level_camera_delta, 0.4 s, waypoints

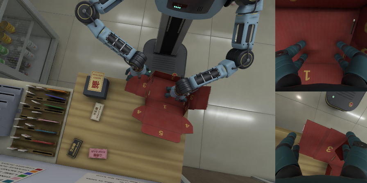R 0 1022 327, 0 100 1, 99 0 17, 112, tips 18 -66 131, 19 66 131, -19 65 132, -19 -66 131. L 215 1053 206, 0 100 0, 96 0 -28, 69, tips 18 43 129, 19 -43 129, -19 -43 129, -19 43 129. Base. Camera 1919, 0 98 22, 100 0 0

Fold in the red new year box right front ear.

R557502449499437500500t500500500i500500500m500502499r500500500 L500508500500500500502t501498501i500497501m500500500r500500501 B500500500
